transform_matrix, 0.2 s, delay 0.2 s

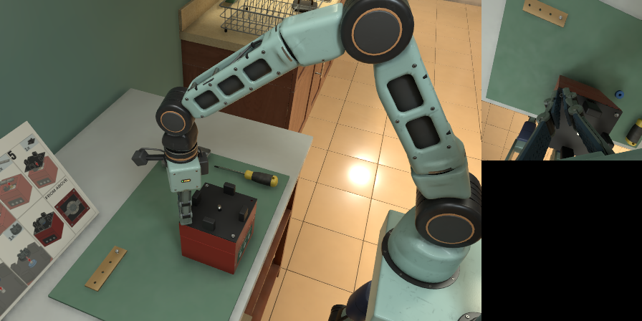R 522 66 162, 0 1 -100, 60 -80 0, 7. Base. Camera 223 575 855, 24 -70 -67, -93 -36 5
matrix: 0.802 0.597 0.004 0.522 0.597 -0.802 0.005 0.066 0.006 -0.002 -1.000 0.162; gripper: 0.007
base: 0.000 0.000 0.000

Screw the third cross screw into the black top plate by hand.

matrix: 0.477 0.879 0.002 0.522 0.879 -0.477 0.005 0.066 0.005 -0.001 -1.000 0.164; gripper: 0.022
